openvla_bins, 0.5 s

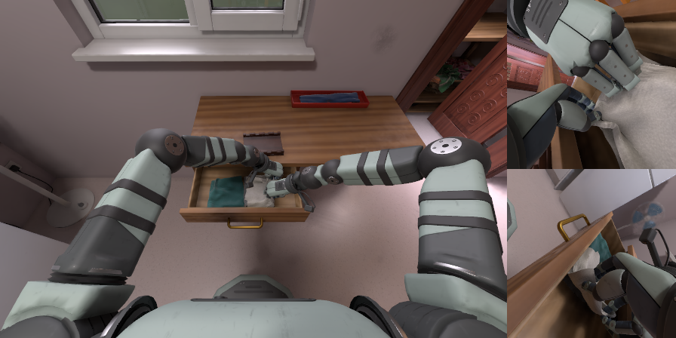R 75 106 735, -3 40 92, -100 -2 -2, 0, tips 12 36 102, 14 49 105, 3 48 105, -11 44 103. L 76 36 784, -3 38 93, -100 -1 -3, 0, tips 14 -37 102, 15 -50 105, 3 -47 104, -11 -44 102. Base. Head 0 55. Camera 1413, 0 -57 -82

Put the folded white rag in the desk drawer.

145 136 141 129 132 125 0 128 128 128 128 128 128 128 128 128 128 128 128 144 136 140 127 131 126 0 128 128 128 128 128 128 128 128 128 128 128 128 128 128 128 128 128
